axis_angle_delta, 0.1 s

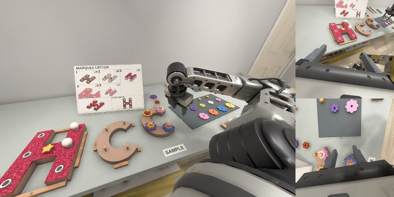R 272 -437 109, 0 -39 -92, -99 13 -6, 48. L 348 326 221, 41 -72 -56, -87 -50 0, 110. Base. Head -44 32. Camera 104 -63 404, 61 -59 -52, -70 -72 0

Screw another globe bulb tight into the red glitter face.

right position: -2.0 -5.4 -0.1; rotation: -0.92 0.22 0.32 3.1
left rotation: 0.91 0.05 0.42 0.1
base: 0.0 0.0 0.0
head: -0.1 0.0
